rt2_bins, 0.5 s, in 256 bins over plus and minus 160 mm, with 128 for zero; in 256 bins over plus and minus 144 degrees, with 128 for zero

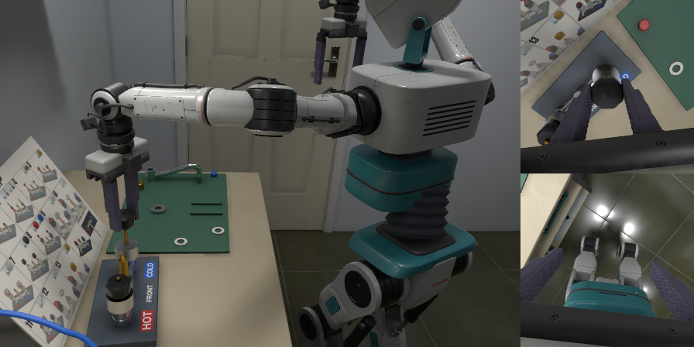R 302 40 362, 0 0 -100, 0 -100 0, 128. L 135 720 157, 0 -1 -100, 54 -84 1, 42. Base. Camera -692 910 685, 76 -48 -45, -51 -86 6

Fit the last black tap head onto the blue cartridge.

0 128 128 128 128 128 128 0 127 130 128 128 128 128 181 128 128 128
